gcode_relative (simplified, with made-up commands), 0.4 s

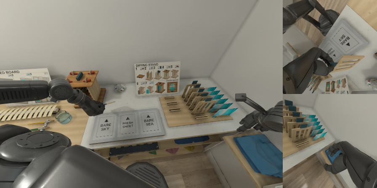R 415 -311 265, 0 0 -100, 83 -56 0, 34, tips 15 22 125, 23 71 125, 6 71 126, -10 40 66, -21 39 60. L 280 376 229, 79 1 -62, 53 52 67, 0, tips 15 -38 124, 23 -53 125, 6 -53 125, -10 -42 56, -22 -42 51. Base. Head 23 46. Camera 63 32 670, 64 27 -72, 39 -92 0

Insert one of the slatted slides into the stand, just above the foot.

T1 G91 G1 X-0.3 Y-0.3 Z0.0 A0.0 B0.0 C0.0 S34.2
T2 G91 G1 X-37.9 Y64.5 Z-53.1 A9.4 B-8.9 C-4.4 S0.1
T2 M100 (thumb) -1.1 0.3 0.5
T2 M100 (ring) -0.9 -1.2 -1.0
